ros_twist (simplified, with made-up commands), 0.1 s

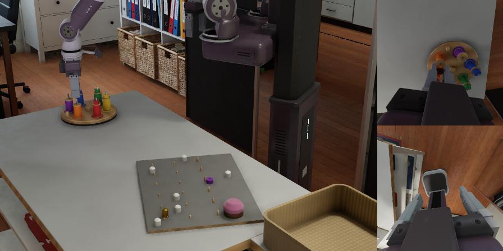R 328 -123 217, 0 0 -100, 0 -100 0, 94. L 478 451 110, 0 0 -100, 63 -78 0, 19. Base. Camera -808 1870 789, 47 -79 -39, -86 -50 -1

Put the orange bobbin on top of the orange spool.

right_twist: {linear: {x: 0.000, y: 0.000, z: 0.000}, angular: {x: 0.00, y: 0.00, z: 0.00}}
right_gripper: {position: 0.094}
left_twist: {linear: {x: -0.003, y: -0.003, z: -0.016}, angular: {x: 0.00, y: 0.00, z: 0.00}}
left_gripper: {position: 0.000}
cmd_vel: {linear: {x: 0.000, y: 0.000}, angular: {z: 0.00}}
